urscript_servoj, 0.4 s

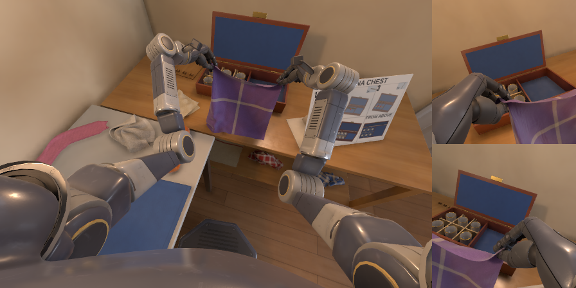R joints -3 42 10 82 14 -71 8, 672 -154 1049, 28 40 -87, 96 -14 24, 0, tips 15 43 125, 27 48 125, 7 50 126, -10 43 56, -22 42 51. L joints -10 55 29 62 19 -74 -17, 706 121 1048, 14 -50 -86, -96 14 -24, 0, tips 15 -55 119, 26 -56 126, 4 -46 121, -10 -43 56, -22 -41 51. Torso joints 631. Base. Head 9 59. Camera 102 11 1477, 51 8 -86, 16 -99 0
servoj([-0.0576, 0.7347, 0.1810, 1.4344, 0.2496, -1.2409, 0.1401]) # right
rq_move(255) # right
set_thumb([0.015, 0.043, 0.125]) # right
set_index([0.027, 0.048, 0.125]) # right
set_middle([0.007, 0.050, 0.126]) # right
set_ring([-0.010, 0.043, 0.056]) # right
set_little([-0.022, 0.042, 0.051]) # right
servoj([-0.1686, 0.9632, 0.5035, 1.0865, 0.3282, -1.2895, -0.3012]) # left
rq_move(255) # left
set_thumb([0.015, -0.055, 0.119]) # left
set_index([0.026, -0.056, 0.126]) # left
set_middle([0.004, -0.046, 0.121]) # left
set_ring([-0.010, -0.043, 0.056]) # left
set_little([-0.022, -0.041, 0.051]) # left
set_torso([0.631])
set_base([0.000, 0.000, 0.0000])
set_head([0.1572, 1.0243])

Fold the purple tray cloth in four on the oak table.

servoj([-0.0518, 0.7462, 0.1863, 1.4394, 0.2748, -1.2355, 0.1264]) # right
set_thumb([0.018, 0.073, 0.110]) # right
set_index([0.019, 0.035, 0.119]) # right
set_middle([0.005, 0.035, 0.117]) # right
set_little([-0.021, 0.042, 0.051]) # right
servoj([-0.1563, 0.9806, 0.5287, 1.0699, 0.3786, -1.2939, -0.3137]) # left
set_thumb([0.019, -0.069, 0.111]) # left
set_index([0.021, -0.041, 0.118]) # left
set_middle([0.005, -0.042, 0.118]) # left
set_ring([-0.011, -0.043, 0.056]) # left
set_little([-0.021, -0.041, 0.051]) # left
